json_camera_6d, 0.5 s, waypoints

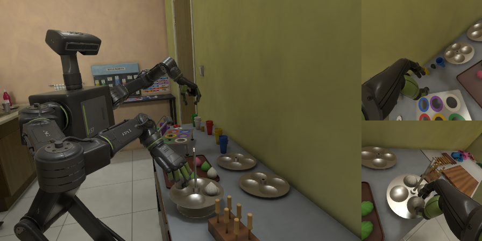R -2 198 749, 21 90 39, 73 12 -67, 28, tips 15 25 125, 23 68 125, 6 68 126, -10 41 63, -22 39 57. L 53 -94 1173, 6 97 25, -99 9 -9, 35, tips 15 -22 124, 24 -71 125, 6 -72 126, -10 -41 66, -21 -39 59. Base. Camera 479, -7 -97 -25
{"right": {"position": [-0.002, 0.198, 0.749], "rotation": [0.651, -0.426, 0.628, 0.730, 0.125, -0.672], "gripper": 0.028, "thumb": [0.015, 0.025, 0.125], "index": [0.023, 0.068, 0.125], "middle": [0.006, 0.068, 0.126], "ring": [-0.010, 0.041, 0.063], "little": [-0.022, 0.039, 0.057]}, "left": {"position": [0.053, -0.094, 1.173], "rotation": [0.110, 0.238, -0.965, -0.992, 0.087, -0.092], "gripper": 0.035, "thumb": [0.015, -0.022, 0.124], "index": [0.024, -0.071, 0.125], "middle": [0.006, -0.072, 0.126], "ring": [-0.010, -0.041, 0.066], "little": [-0.021, -0.039, 0.059]}, "base": [0.000, 0.000, 0.000]}

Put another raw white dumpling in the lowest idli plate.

{"right": {"position": [0.001, 0.217, 0.755], "rotation": [0.651, -0.426, 0.628, 0.730, 0.125, -0.672], "gripper": 0.014, "thumb": [0.015, 0.028, 0.124], "index": [0.024, 0.066, 0.126], "middle": [0.006, 0.067, 0.125], "ring": [-0.010, 0.041, 0.063], "little": [-0.021, 0.039, 0.057]}, "left": {"position": [0.053, -0.094, 1.173], "rotation": [0.110, 0.239, -0.965, -0.992, 0.087, -0.092], "gripper": 0.034, "thumb": [0.016, -0.022, 0.125], "index": [0.024, -0.072, 0.125], "middle": [0.006, -0.071, 0.126], "ring": [-0.010, -0.041, 0.066], "little": [-0.021, -0.039, 0.059]}, "base": [0.000, -0.001, 0.000]}
